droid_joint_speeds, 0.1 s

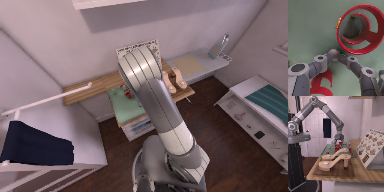R joints -55 39 -27 102 10 52 141, 516 311 34, 0 0 -100, -76 -65 0, 9, tips 0 -19 175, 30 115 164, 0 13 178, -30 115 165. Torso joints 813. Camera 11 168 756, 56 9 -82, 15 -99 0

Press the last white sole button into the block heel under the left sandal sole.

[-0.01, -0.05, -0.02, 0.01, -0.03, 0.04, -0.01, 1.00, 0.000, 0.009, 0.000, 0.000, -0.020, 0.003, 0.000, -0.013, 0.003, 0.000, -0.027, 0.010, 0.001]
